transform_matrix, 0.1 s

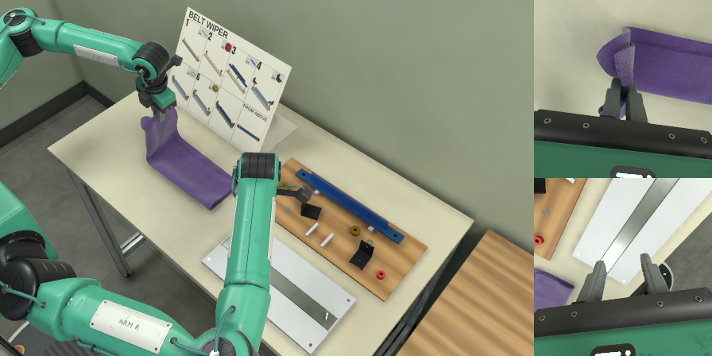R 499 -419 167, 1 -1 -100, -70 -71 1, 46. L 594 56 143, 0 13 -99, -2 -99 -13, 8. Base. Camera 59 -847 1131, 45 42 -79, 67 -74 -1
right matrix: 0.712 -0.702 0.006 0.499 -0.702 -0.712 -0.013 -0.419 0.013 0.005 -1.000 0.167; gripper: 0.046
left matrix: 1.000 -0.025 0.004 0.594 -0.025 -0.991 0.133 0.056 0.000 -0.134 -0.991 0.143; gripper: 0.008
base: 0.000 0.000 0.000

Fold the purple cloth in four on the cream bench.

right matrix: 0.712 -0.702 0.006 0.500 -0.702 -0.712 -0.012 -0.419 0.013 0.004 -1.000 0.166
left matrix: 1.000 -0.025 0.009 0.591 -0.026 -0.982 0.187 -0.001 0.004 -0.188 -0.982 0.144; gripper: 0.006
